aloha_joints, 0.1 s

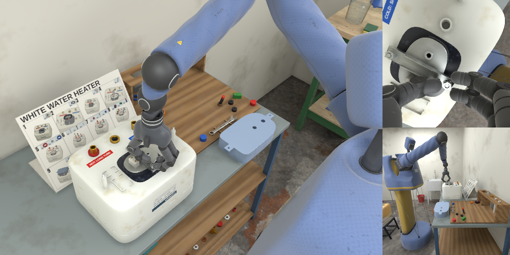R joints 114 13 -106 120 -70 15 -14, 568 81 239, 0 0 -100, -86 -50 0, 13, tips 0 -19 158, 15 17 160, -15 17 160. Torso joints 706. Base. Camera -12 527 1113, 50 -52 -70, -67 -74 7
[1.995, 0.230, -1.846, 2.102, -1.214, 0.265, -0.236, 0.08, 0.000, -0.019, 0.158, 0.015, 0.017, 0.160, -0.015, 0.017, 0.160, 0.706, 0.000, 0.000, 0.000]

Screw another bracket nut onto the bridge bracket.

[2.014, 0.222, -1.867, 2.096, -1.188, 0.275, -0.646, 0.09, 0.000, -0.019, 0.159, 0.015, 0.016, 0.160, -0.015, 0.017, 0.160, 0.706, 0.000, 0.000, 0.000]
